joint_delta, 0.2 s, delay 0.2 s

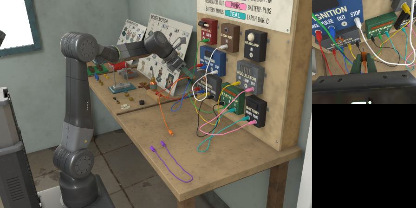R joints -25 21 76 -32 54 53, 647 112 1034, 64 -18 -75, -26 -97 0, 13. Torso joints 261. Base. Camera -46 -1096 1541, 36 83 -42, 91 -42 -6

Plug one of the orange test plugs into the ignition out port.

R535557411599420294487 B500500500
